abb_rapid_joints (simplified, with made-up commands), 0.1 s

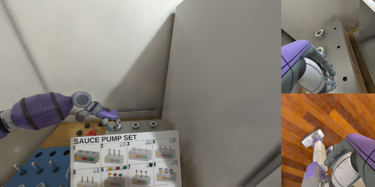R joints -11 29 -45 51 7 21 -152, -28 -214 491, 75 43 -51, -60 12 -79, 30, tips 15 25 124, 21 69 125, 4 69 126, -12 70 122. L joints 96 67 -75 101 100 -56 -31, 501 236 959, 0 0 -100, -52 86 0, 6, tips 15 -35 124, 24 -57 125, 6 -54 125, -10 -43 55. Torso joints 440. Base. Camera 173 18 1354, 88 17 -45, 20 -98 0
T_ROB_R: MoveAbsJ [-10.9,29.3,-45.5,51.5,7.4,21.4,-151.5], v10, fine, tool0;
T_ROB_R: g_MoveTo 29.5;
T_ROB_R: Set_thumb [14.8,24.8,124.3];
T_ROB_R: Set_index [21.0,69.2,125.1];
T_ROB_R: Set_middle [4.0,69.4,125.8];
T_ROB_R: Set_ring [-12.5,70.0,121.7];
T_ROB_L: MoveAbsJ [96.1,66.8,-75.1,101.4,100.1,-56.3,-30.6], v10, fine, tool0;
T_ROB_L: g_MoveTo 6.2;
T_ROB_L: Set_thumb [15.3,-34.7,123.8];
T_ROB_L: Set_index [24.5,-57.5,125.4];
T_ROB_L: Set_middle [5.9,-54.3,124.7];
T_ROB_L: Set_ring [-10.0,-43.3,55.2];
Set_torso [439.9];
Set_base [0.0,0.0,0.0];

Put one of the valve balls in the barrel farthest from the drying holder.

T_ROB_R: MoveAbsJ [-10.9,29.2,-45.5,51.2,7.4,21.6,-151.5], v20, fine, tool0;
T_ROB_R: g_MoveTo 29.6;
T_ROB_R: Set_thumb [14.6,24.5,124.3];
T_ROB_R: Set_index [21.0,69.1,124.8];
T_ROB_R: Set_ring [-12.5,70.3,121.8];
T_ROB_L: MoveAbsJ [98.8,57.6,-75.4,97.1,95.8,-57.6,-24.5], v400, fine, tool0;
T_ROB_L: g_MoveTo 0.0;
T_ROB_L: Set_thumb [16.9,-49.3,118.5];
T_ROB_L: Set_index [22.0,-47.5,121.5];
T_ROB_L: Set_middle [5.7,-48.5,122.0];
T_ROB_L: Set_ring [-9.9,-42.9,55.6];
Set_base [-0.1,0.1,0.0];
